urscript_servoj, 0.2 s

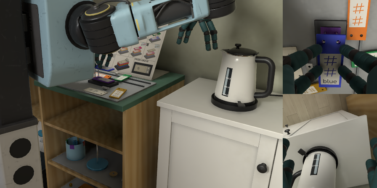R joints 111 36 -95 86 -74 98 141, 508 -161 260, 0 0 -100, 0 100 0, 112, tips 19 -66 131, 19 66 131, -19 66 131, -19 -66 131. L joints 106 73 -113 118 -90 81 57, 412 303 99, 0 0 -100, 98 21 0, 23, tips 19 21 130, 19 -19 130, -19 -19 130, -19 20 130. Torso joints 662. Base. Camera -339 -850 463, 62 71 -35, 76 -65 2
servoj([1.9311, 0.6330, -1.6625, 1.5092, -1.2889, 1.7107, 2.4539]) # right
rq_move(0) # right
set_thumb([0.019, -0.066, 0.131]) # right
set_index([0.019, 0.066, 0.131]) # right
set_middle([-0.019, 0.066, 0.131]) # right
set_ring([-0.019, -0.066, 0.131]) # right
servoj([1.8447, 1.2762, -1.9714, 2.0658, -1.5726, 1.4116, 0.9906]) # left
rq_move(202) # left
set_thumb([0.019, 0.021, 0.130]) # left
set_index([0.019, -0.019, 0.130]) # left
set_middle([-0.019, -0.019, 0.130]) # left
set_ring([-0.019, 0.020, 0.130]) # left
set_torso([0.662])
set_base([0.000, 0.000, 0.0000])

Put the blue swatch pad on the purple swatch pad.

servoj([1.8365, 1.2733, -1.9747, 2.0630, -1.5787, 1.4015, 0.9917]) # left
rq_move(236) # left
set_thumb([0.019, 0.015, 0.128]) # left
set_index([0.019, -0.008, 0.126]) # left
set_middle([-0.019, -0.008, 0.126]) # left
set_ring([-0.019, 0.008, 0.126]) # left
